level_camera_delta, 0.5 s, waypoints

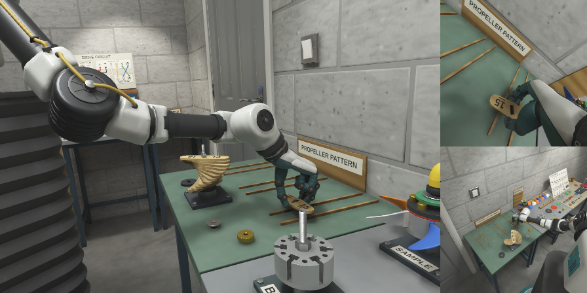R 155 287 636, 0 100 0, 95 0 32, 32, tips 15 22 124, 24 69 126, 6 70 125, -10 42 57, -22 42 51. Base. Camera 322, -2 22 97, 100 7 0

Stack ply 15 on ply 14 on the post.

R438417541501455500485t502517496i499490498m500493498r500501499l500500499 B500500500
